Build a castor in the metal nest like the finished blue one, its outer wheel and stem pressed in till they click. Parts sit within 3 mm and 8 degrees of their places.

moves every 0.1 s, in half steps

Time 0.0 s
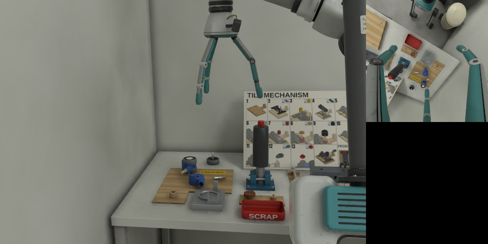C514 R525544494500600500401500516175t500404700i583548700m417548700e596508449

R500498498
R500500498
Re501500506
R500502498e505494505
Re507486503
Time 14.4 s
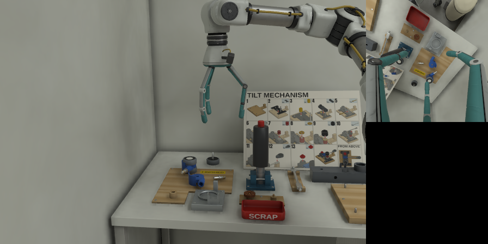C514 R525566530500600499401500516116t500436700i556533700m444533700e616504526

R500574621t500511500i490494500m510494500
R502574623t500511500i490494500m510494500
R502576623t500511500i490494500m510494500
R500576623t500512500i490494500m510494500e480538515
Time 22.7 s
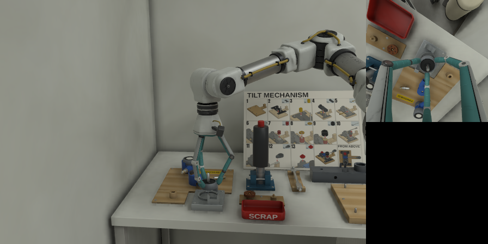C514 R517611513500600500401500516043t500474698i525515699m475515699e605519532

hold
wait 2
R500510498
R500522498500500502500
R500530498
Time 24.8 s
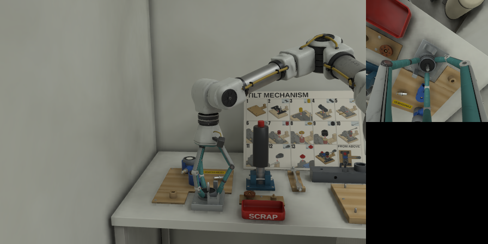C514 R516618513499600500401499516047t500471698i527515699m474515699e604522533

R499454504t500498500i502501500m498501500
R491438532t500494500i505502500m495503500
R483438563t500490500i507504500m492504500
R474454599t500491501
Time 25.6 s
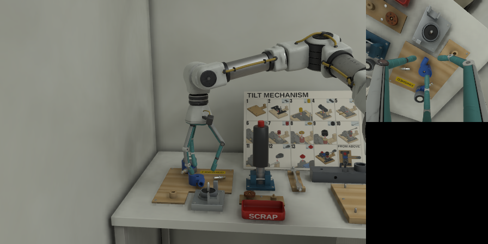C514 R510608537500600500401500515067t500460699i535520699m465520699e602521532

R484522569
R493522535
R496512515
hold
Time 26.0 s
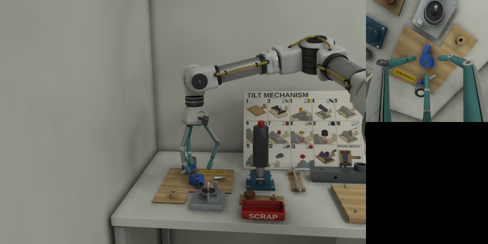C514 R508611546500600500401500515067t500460699i535520699m465520699e599523532

hold
hold
hold
R501518496
R501536496
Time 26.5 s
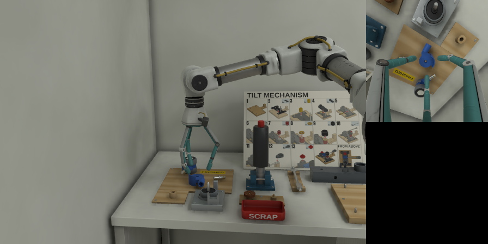C514 R508613546500600501401500515067t500460699i535520699m465520699e599523532

R501550496
R501550496
R501534496
hold
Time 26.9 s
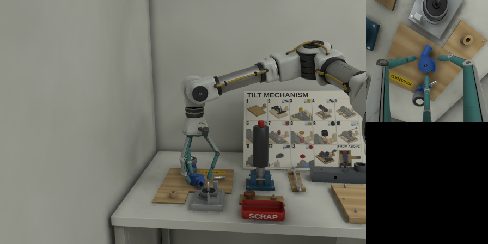C514 R508620546500600500401500515067t500460699i535520699m465520699e598527533

hold
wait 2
Rt500503500i498499500m502499500
Rt500505500i496498500m504498500
Rt500505500
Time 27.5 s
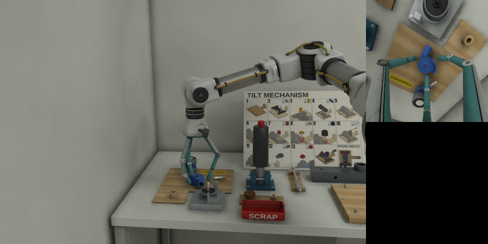C514 R508621546500600500401500515063t500462699i533519699m467519699e598527533

Rt500505500i496498500m504498500
Rt500505500i496498500m504498500
Rt500505500i496498500m504498500
Rt500505500i496498500m504498500
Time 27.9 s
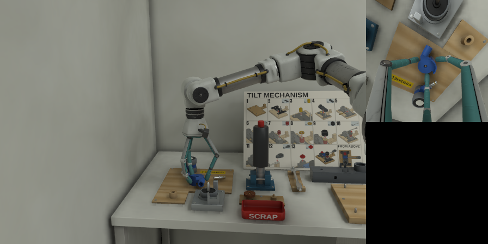C514 R508621546500600500401500515052t500469699i528517699m471517699e598527533

Rt500505500i496498500m504498500
Rt500505500i496498500m504498500
Rt500505500i496497500m504498500
Rt500504499i495497499m505497499
Rt500512496i485491495m515491495
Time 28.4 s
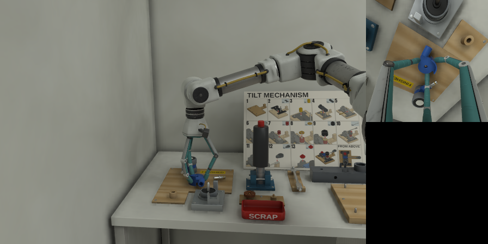C514 R508621546500600500401500515045t500473700i526515700m474515700e598527533

Rt500520493i476485491m524485491
Rt500521493i474485491m526484491
R500494498t500520494m525484491
R500478498e497488496
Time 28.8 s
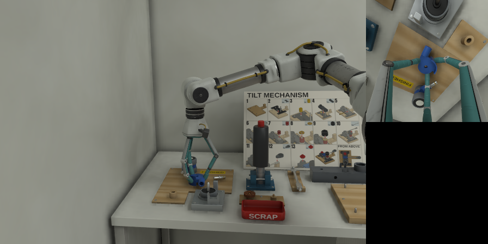C514 R508621546500600500401500515042t500475698i524514699m476515699e598527533

R501458496
R503434481
R509420462
R515414435
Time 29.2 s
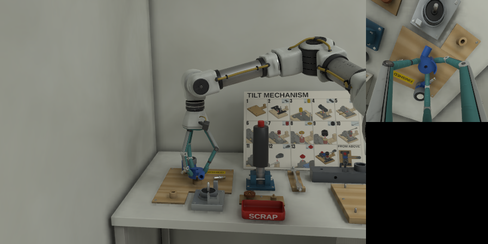C514 R508613544499600501401499515041t500475698i524515699m476515699e599523532

R521420410
R526442389e523466492
R528466376
R529488372
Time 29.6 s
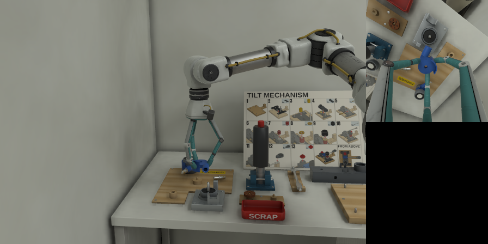C514 R512603529499600501401499515041t500475698i524515699m476515699e603518531

R528502378
R523520408
R515534441
R508530471
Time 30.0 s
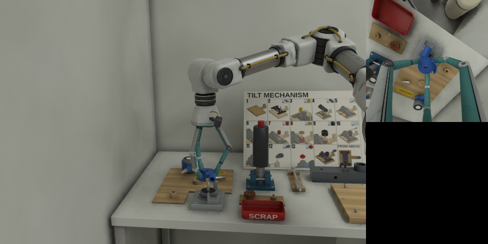C514 R515605513500600501401499515041t500475698i524515699m476515699e604517531

hold
hold
hold
hold
R502502498500502502500t500519495m524483491
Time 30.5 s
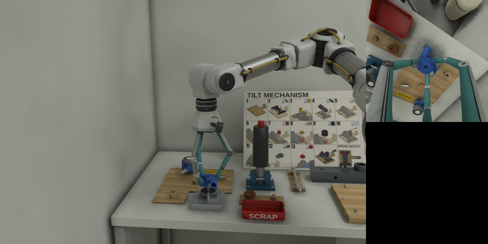C514 R515608512500600501401500515041t500475698i524515699m476515699e604518531

R502508498500506502500
R502512498500506502500
R502516498500506502500
R502520498
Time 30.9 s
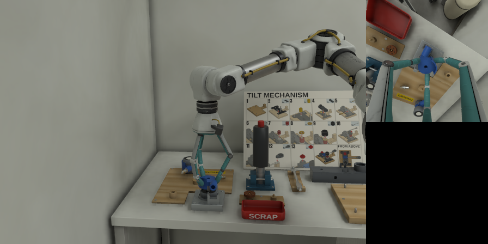C514 R515610512499600501402499518041t500475699i524515699m476515699e604519532

R502526498500502502500e501512504
R502530498e496510503
R499532496
R499524496
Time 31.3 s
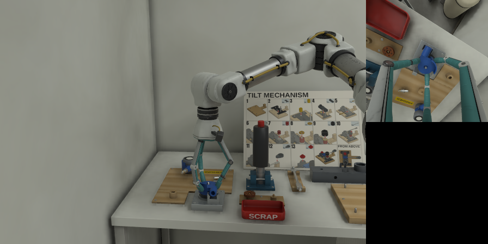C514 R516615512498600501402498519041t500475699i524514699m476515699e604520532

hold
hold
R502502498
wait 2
Rt500510498i487493497m513491497
R502504498t500499500i500500501m500500501
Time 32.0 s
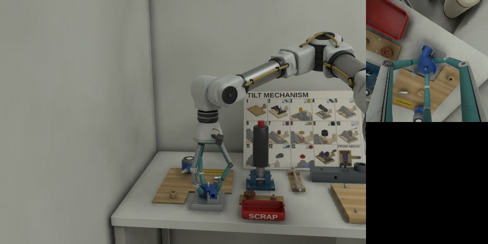C514 R515616512498600501402498519042t500474699i524515699m475515699e604521532

R502502498i501500500m499500500
R502498498t500498500i501501500m499501500
R502476502500498500500t500498500i501501499m499501499
R503452510500492500500t500497500i502501500m498501500
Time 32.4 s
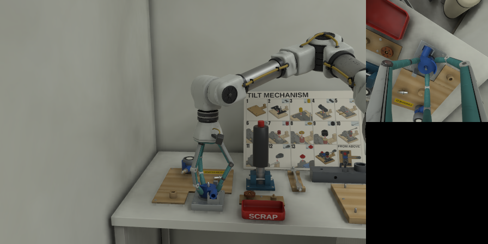C514 R516615512498600501402498518047t500472699i526516699m473516699e604521532

R506438538500470500500t500490500i507504500m493504500
R512438569502446500500t500489500i509504500m492504500e533500503
R516448595502428498500t500491501i509504500m494503500e533508505
R521456610502418498500i504501500e533510505
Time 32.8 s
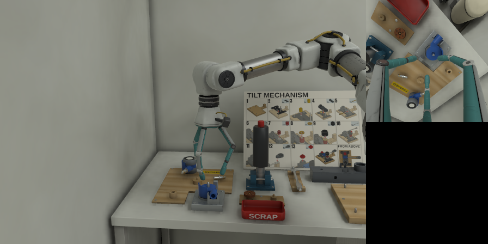C514 R517607521498600500400498496066t500461699i535520699m466520699e609520533

R524462620502414498500e531514505
R531468627502412498500i499499500e529522508
R540478632502418498500e531524507
R548488634502424498500e529526508
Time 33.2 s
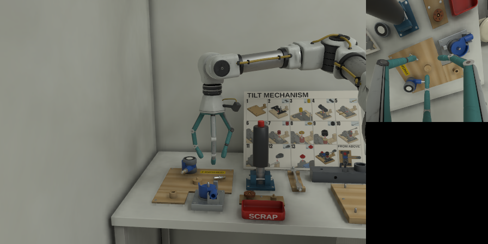C514 R522602543499600500415499447068t500460700i535520699m466520699e614523534

R553494636502428498500e525524506
R557496637502430500500e525520504
R559498635502432500500
R565500626502436500500
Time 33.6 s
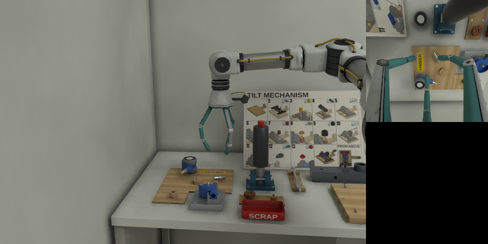C514 R531602565499600499440499420068t500460700i535520699m466520699e619526534

R581508585502448500500
R599520540502460500500
R608528494502476500500
R608530464
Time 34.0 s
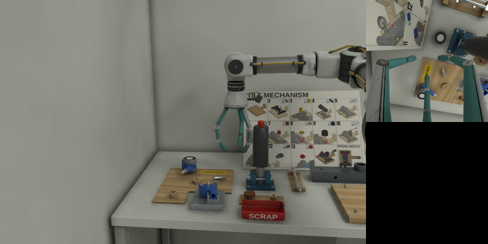C514 R544604573499600500458499409068t500460700i535520699m466520699e629532534

R603532446e607554484
R599534443e604554480
R578538452
R555544465
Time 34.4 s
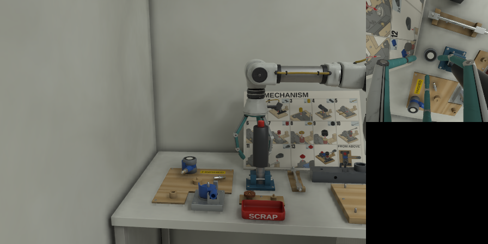C514 R560610565499600500460500409068t500460700i535520699m466520699e646540531

R529534479
R513520490
hold
hold
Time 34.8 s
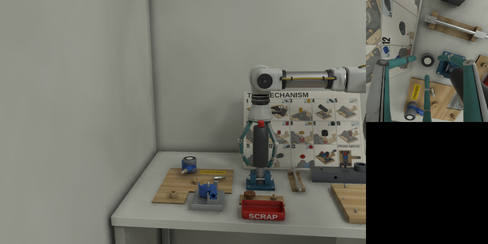C514 R563615563500600500459500409068t500460700i535520699m466520699e650543530

hold
hold
R501516494
R501534494
R501548494
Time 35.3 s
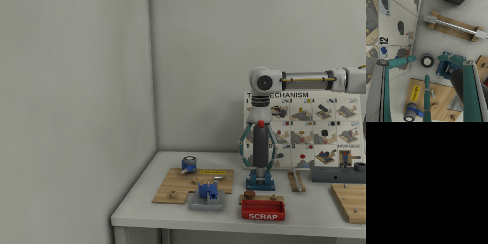C514 R563616563500600500459500409068t500460700i535520699m466520699e650544530

R499548496
R499534496
hold
hold
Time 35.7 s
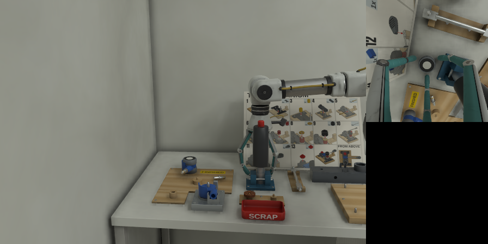C514 R563624562500600500459500409068t500460700i535520699m466520699e650545530

hold
hold
Rt500503500i498499500m502499500
Rt500505500i496498500m504498500
Rt500505500i496498500
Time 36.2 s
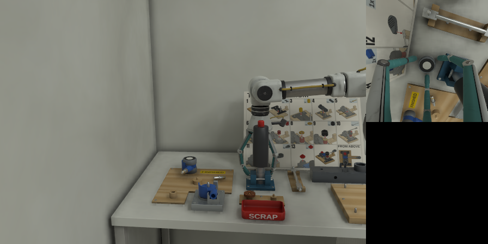C514 R563624562500600500459500409064t500462700i534519699m467519699e650545530

Rt500505500i496498500m504497500
Rt500505500i496498500m504497500
Rt500505500i496498500
Rt500506500i496498500m504498500
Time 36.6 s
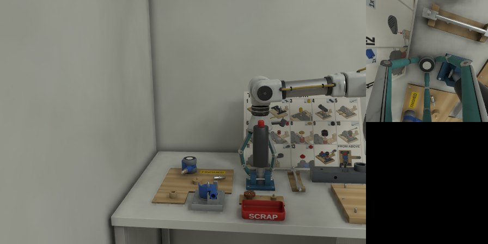C514 R563624562500600500459500409053t500468700i530517699m471516699e650545530

Rt500506500i496498500m504498500
Rt500506500i496498500m504498500
Rt500501500i499499500m500499500
Rt500515495i481488494m519489494
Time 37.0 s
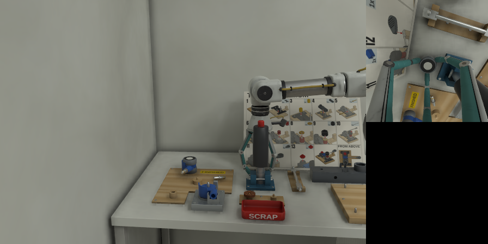C514 R563624562500600500459500409046t500473700i527516700m474515699e650545530

Rt500530488i462478484m537478484
R500494498t500541482i450471474m550471474
R497474496500496500500t500539484m549471475
R489450496500488500500t500536485i451469474
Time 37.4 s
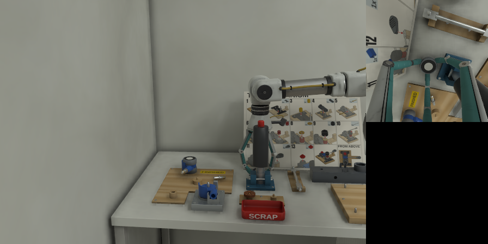C514 R563622562500600500460500408041t500477697i525516699m476516699e650545530

R468434491502466500500t500536486m549470474
R445430486502444500500
R427430483500426500500
R418432480500416498500
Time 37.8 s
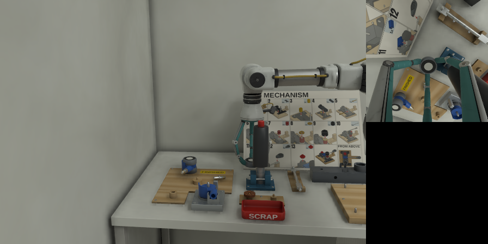C514 R554612561500600500489500401041t500477697i525516699m476516699e644541532

R414432481500412500500
R414434477500410500500
R412440467500410500500
R410452453500410500500
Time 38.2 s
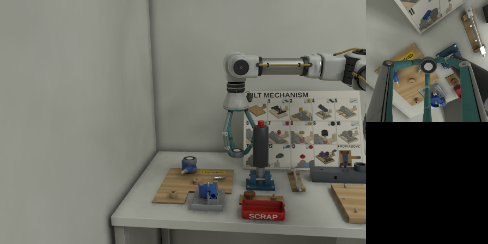C514 R541602558500600500537500407041t500477697i525516699m476516699e632534534

R407470431500410500500
R406482413500412502500
R410492396500416502500
R416496383500424502500
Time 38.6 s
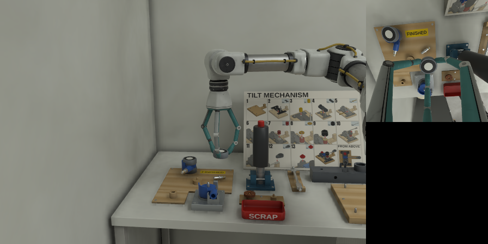C514 R526600545500600500576500434041t500477697i525516699m476516699e619530535

R432498373500444500500
R451498364500464500500t500535486i450470474
R469500359
R480504366
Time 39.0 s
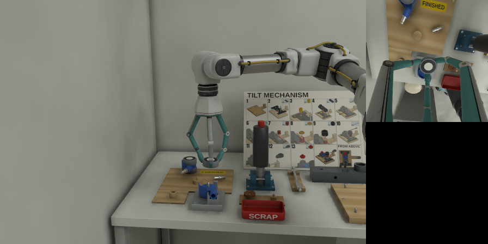C514 R517600524500600501587500451041t500477697i525516699m476516699e609529535

R489520397
R494534434
R499532468
hold
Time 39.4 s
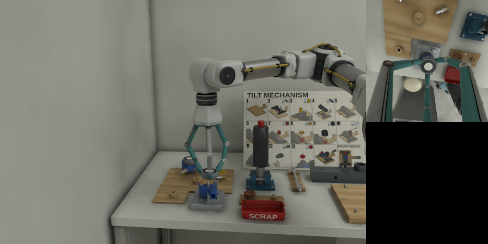C514 R516605514500600501587500452041t500477697i525516699m476516699e605529535

hold
R501500496
Rt500535487m550471474
hold
hold
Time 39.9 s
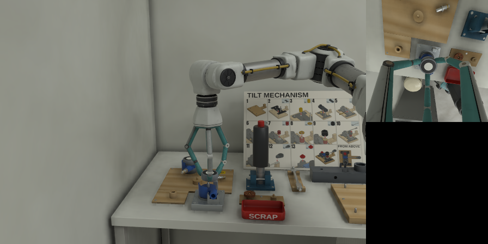C514 R516605513500600500587500451041t500477698i525516699m476516699e605530535

R498502498498500498500
R496506499497500496500
R494510499495500495500
R494512499497500494500
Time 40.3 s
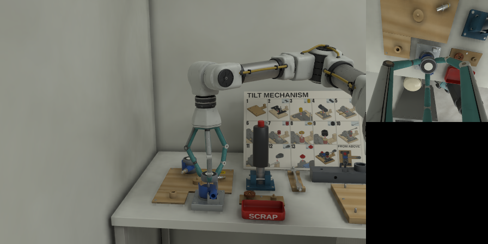C514 R516606513502600499587498452041t500477698i525516699m476516699e604530535

R494512499497500496500
R496514499
R498518498t500534487i449470473
R500522498500500498500
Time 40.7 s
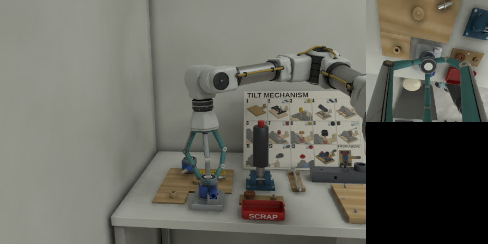C514 R515609513503600497587496452041t500477698i525516699m476516699e602531535

R502526498
R502528498
R502528498
R502534498t500534488i450471474m550471474
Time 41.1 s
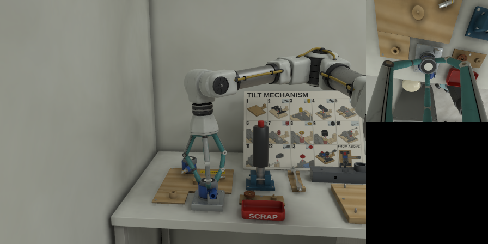C514 R515611513504600498587496452041t500477697i525516698m476516698e602533535

R502536498t500537485i452470476m548470476
hold
hold
hold
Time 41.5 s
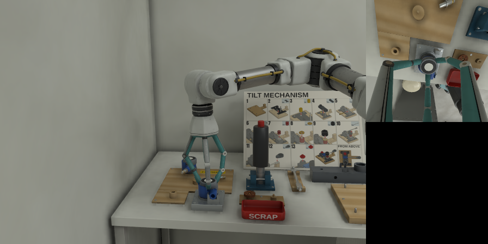C514 R515612513503600498587496452041t500478697i525517698m476517698e601533535

R504520497
R504508497
R503498495
R503490495e504494499
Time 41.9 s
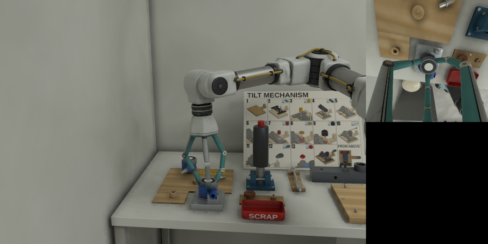C514 R515612513504600497587495452041t500478697i525517698m476517698e601533535

R503488495e506490499
hold
hold
hold
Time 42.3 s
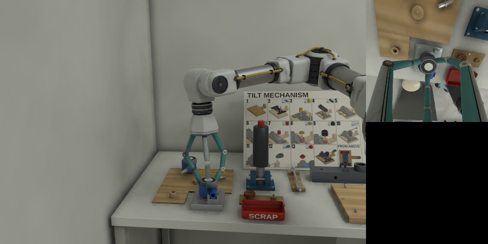C514 R515611513504600497587495452041t500478697i525517699m476516699e602532535

hold
hold
R500502498
R500506498
hold
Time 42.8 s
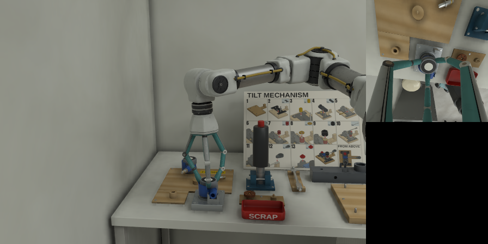C514 R515611513504600497587495452041t500478697i525517699m476516699e602532535

hold
R501500496
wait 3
R502502498t500528490i462477484m537477484
Rt500510498i486492497m513492497
Rt500499500i500500501m499500500
R502498498t500499500i501501500m499501500
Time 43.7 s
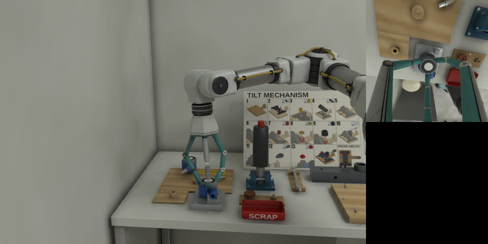C514 R515612513504600497587495452044t500476697i526517699m475517699e602532535

R502482502t500499500i501501500m499501500
R505462509t500499500i501501500m499501500
R516448536500504502500t500493500i505502500m496502500
R528446565503510504500t500487501i508503500m492503500
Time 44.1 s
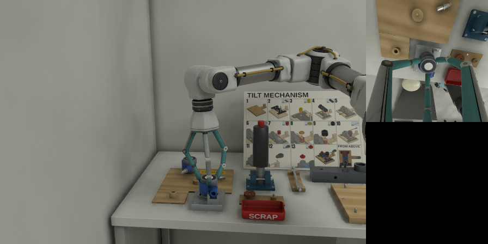C514 R515609514504600497587495452048t500474698i528518699m473518699e603531535

R540460591503514504500i506502500m493502501e559500505
R546476606503514504500t500494501i502500500m497500500e563504505
R547492612505514503500t500499501m500499500
R549506614504514501500
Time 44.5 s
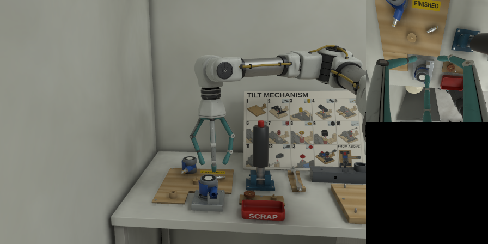C514 R522603531501600498583498445064t500462699i534520699m467520699e613531536

R547524608504514501500t500500501
R543538597502514502500
R531546570502510502500
R520546541
